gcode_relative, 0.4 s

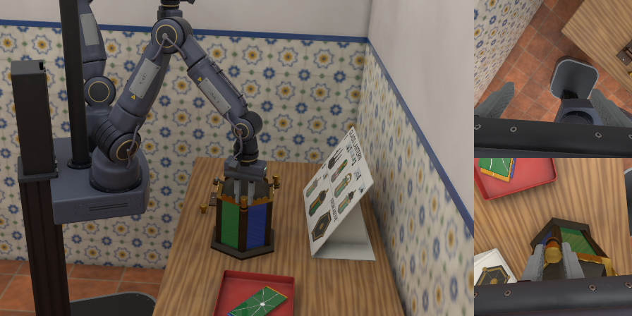R 387 -393 205, 1 0 -100, -82 58 0, 25. L 342 349 472, 0 0 -100, 22 -98 0, 110. Camera -126 -1804 1040, 30 86 -43, 95 -31 4

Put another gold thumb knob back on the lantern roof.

T1 G91 G1 X0.5 Y0.9 Z-0.1 A0.0 B0.1 C-26.8 S39.8
T2 G91 G1 X0.1 Y0.3 Z-0.1
